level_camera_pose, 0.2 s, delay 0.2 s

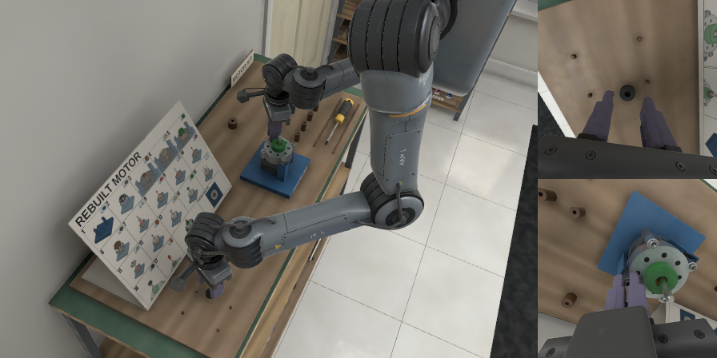R 73 963 941, 0 100 0, 24 0 -97, 8. L -67 1029 523, 0 100 0, -64 0 77, 37. Base. Camera 1087, 5 78 63, 100 -6 0
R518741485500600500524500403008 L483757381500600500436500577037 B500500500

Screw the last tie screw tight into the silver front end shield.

R518741485500600500482500402023
